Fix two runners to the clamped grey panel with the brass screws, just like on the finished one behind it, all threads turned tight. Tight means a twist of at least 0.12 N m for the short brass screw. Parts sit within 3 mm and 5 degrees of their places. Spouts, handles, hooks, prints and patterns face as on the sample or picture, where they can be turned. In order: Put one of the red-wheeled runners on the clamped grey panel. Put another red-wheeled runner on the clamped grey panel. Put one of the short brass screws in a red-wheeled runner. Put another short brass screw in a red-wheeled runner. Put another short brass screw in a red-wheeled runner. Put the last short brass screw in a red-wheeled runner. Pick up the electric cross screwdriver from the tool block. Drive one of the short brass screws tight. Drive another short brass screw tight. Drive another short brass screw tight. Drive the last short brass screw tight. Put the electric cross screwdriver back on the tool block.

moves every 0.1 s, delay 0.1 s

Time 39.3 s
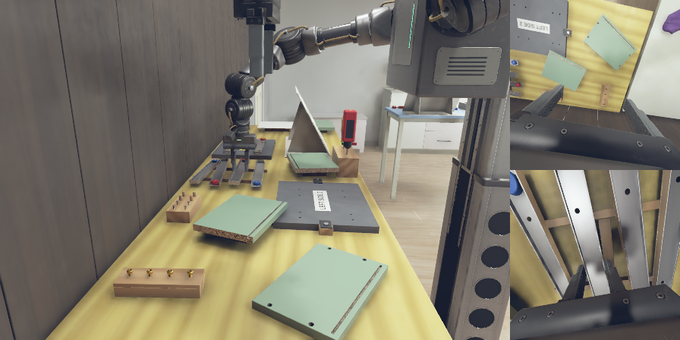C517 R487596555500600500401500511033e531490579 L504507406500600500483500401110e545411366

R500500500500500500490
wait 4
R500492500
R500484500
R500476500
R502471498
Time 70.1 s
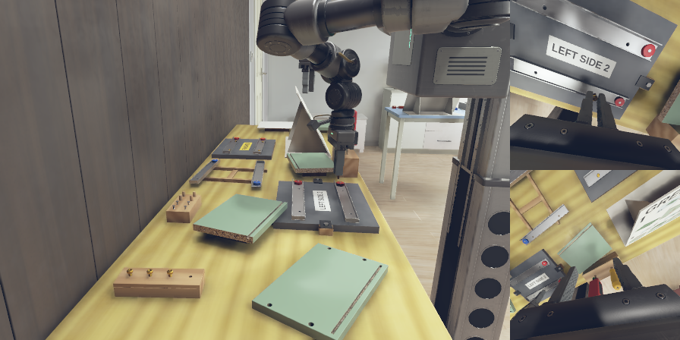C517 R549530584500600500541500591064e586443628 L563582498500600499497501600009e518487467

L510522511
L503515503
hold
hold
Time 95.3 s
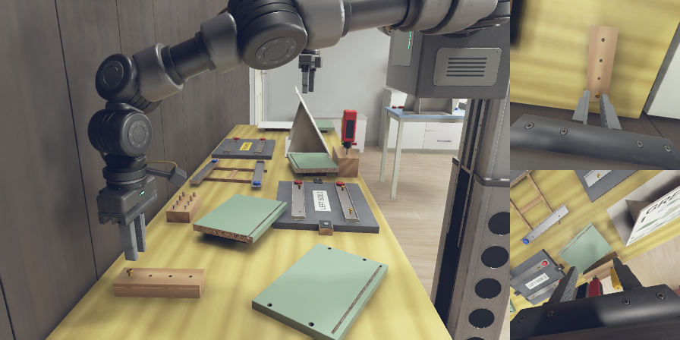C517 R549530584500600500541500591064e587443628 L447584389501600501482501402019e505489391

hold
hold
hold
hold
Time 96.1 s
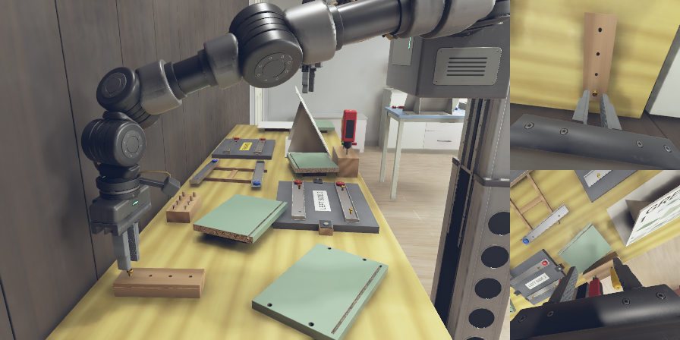C517 R549530584500600500541500591064e587443628 L445588388501600500481500402019e505496400

L500508500
L500503500
hold
L500500500500500501488
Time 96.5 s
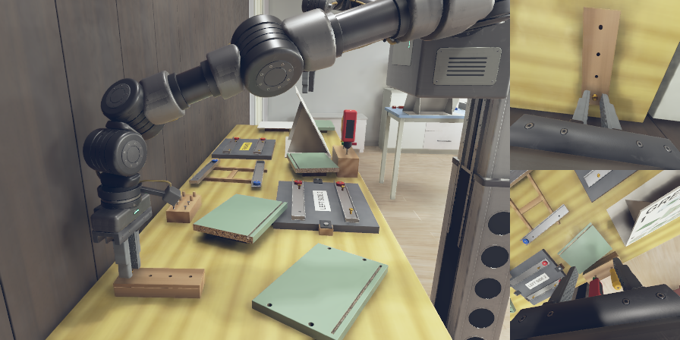C517 R549530583500600500541500591064e587443628 L445591388500600500481500402019e505500402

hold
hold
hold
hold
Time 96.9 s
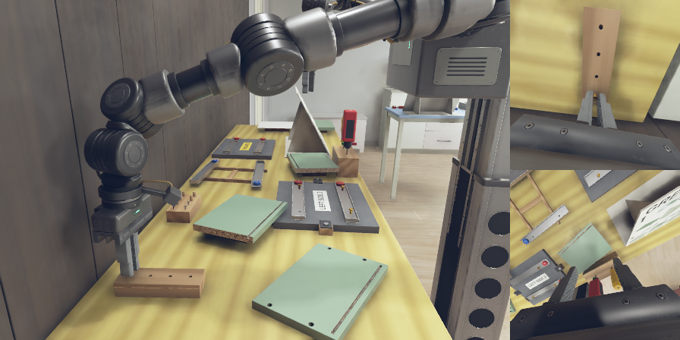C517 R549530583500600500541500591064e587443628 L445591388500600500481500402010e505499402

hold
L500494500500500500497
L500488500
L500482500
L503479501500501499500
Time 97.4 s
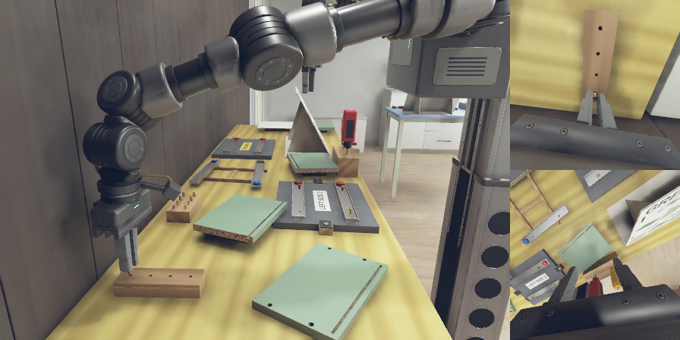C517 R549530583500600500541500591064e587443628 L445588388500600500481500402009e505497400

L512480508500508499500
L520482517501517500500
L526484524501525500500
L533491529500531500500
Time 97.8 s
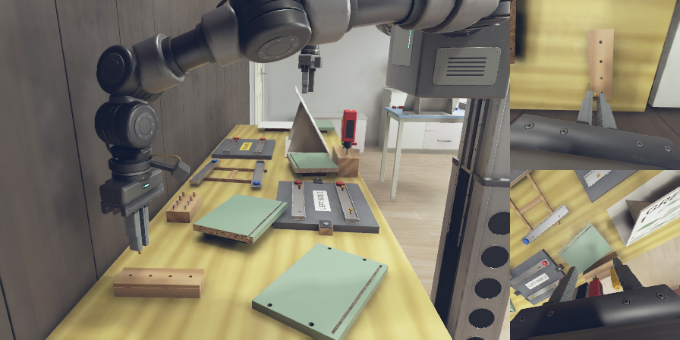C517 R549530584500600500541500591064e587443628 L451580393500600500465500406009e506487387

L535496531500534500500
L534499531500535500500
L533501530500535499500
L533501528500536499500
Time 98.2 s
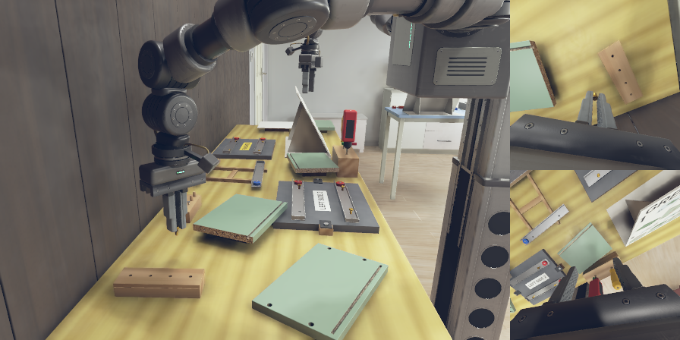C517 R549530584500600500541500591064e587443628 L465578406499600500424499435009e510481375

L532500526500535499500
L532500527500535499500
L531500527500536499500
L530500527501536499500
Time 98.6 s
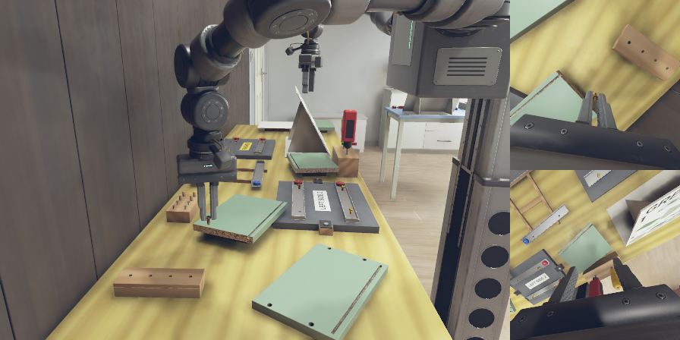C517 R549530583500600500541500591064e587443628 L479578418500600499401500483009e510479375

L529500526501535500500
L529500526500535500500
L530500526500535500500
L531500526500535500500
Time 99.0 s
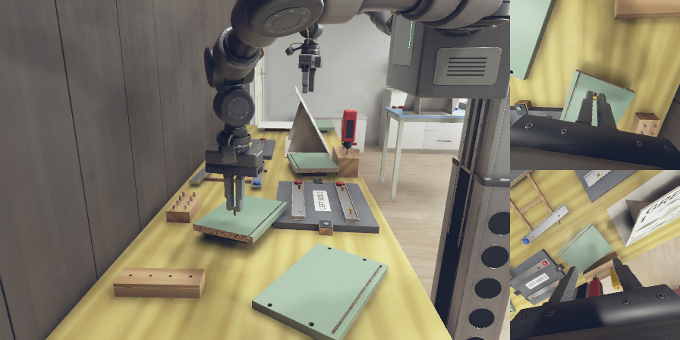C517 R549530583500600500541500591064e587443628 L493578430500600500409500542009e508478380

L531500527500535500500
L531500528500535499500
L532500528500535499500
L533500529500535500500e491498531
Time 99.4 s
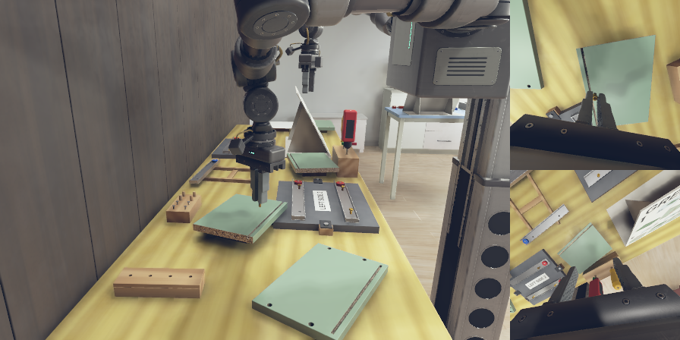C517 R549530583500600500541500591064e587443628 L505578441500600500437500578009e506479386

L535500531500535500500
L536501532500535500500
L537506532500529500500
L535514530500520500500
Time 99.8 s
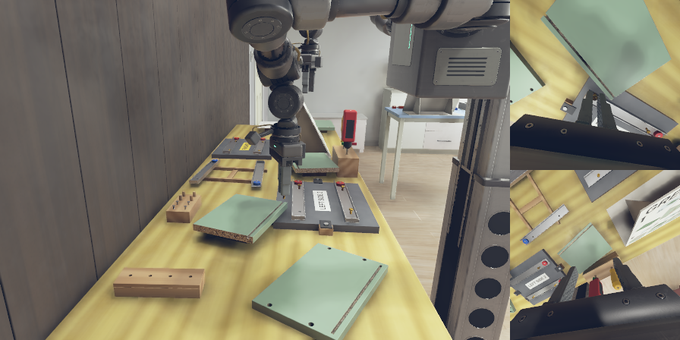C517 R549530584500600500541500591064e587443628 L520579454500600500484500599009e502479402

L526521522500510499500
L514523513500504500500
L506517505
L501508500
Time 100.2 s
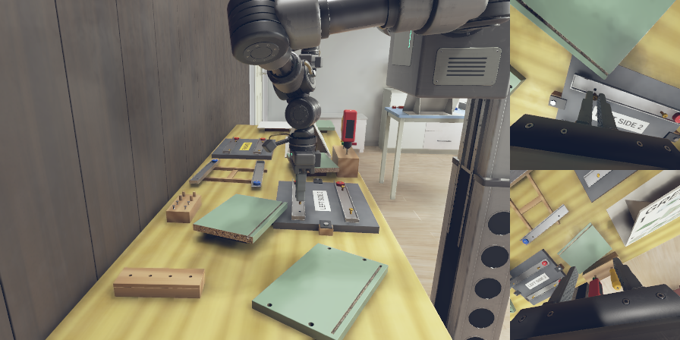C517 R549530584500600500541500591064e587443628 L529587462500600500498500600009e502488416

hold
L500500500
hold
L500502500
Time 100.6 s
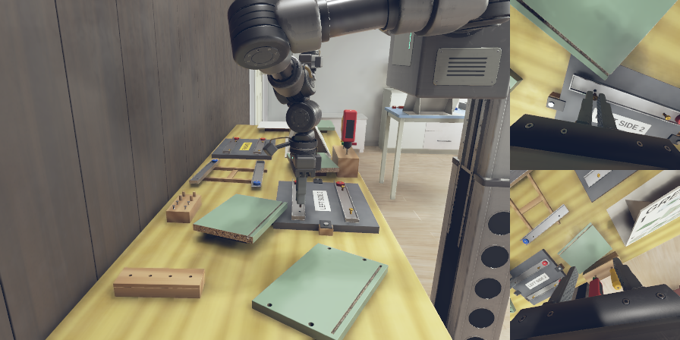C517 R549530583500600500541500591064e587443628 L530588462500600500498500600009e502490417

L499506500
L499508500
L500508500
L500506500
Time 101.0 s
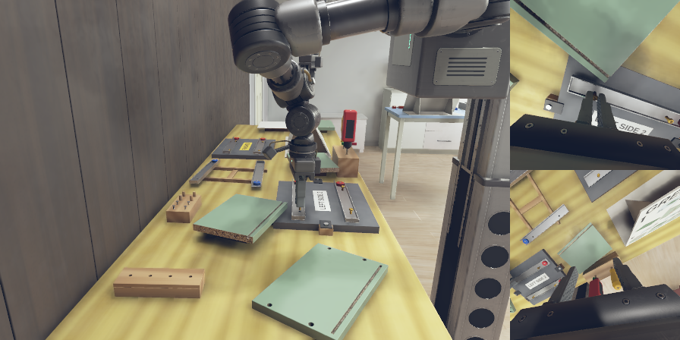C517 R549530583500600500541500591064e587443628 L529591462500600500498500600009e502491416

L500505500
L500503501500504499500
L500502501501512500500
L500502501501517500500e499496501
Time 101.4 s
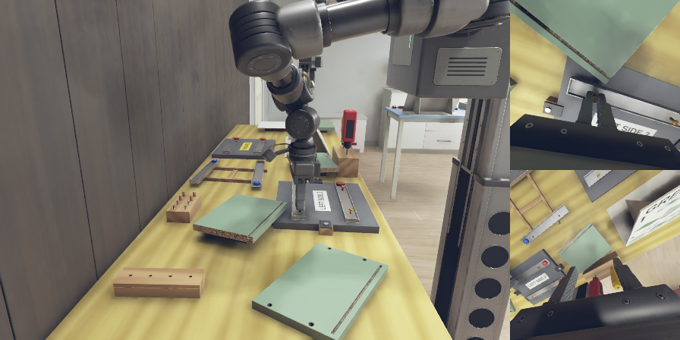C517 R549530583500600500541500591064e587443628 L529592462500600499503501600009e503493416

L500502500500519500500
L500502500500514500500
L500502500500507500500
hold
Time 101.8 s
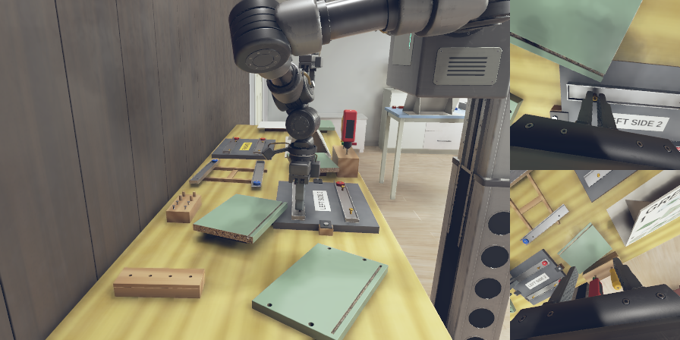C517 R549530584500600500541500591064e587443628 L529592462500600500525500597009e502491417

hold
L500500500
hold
hold
hold
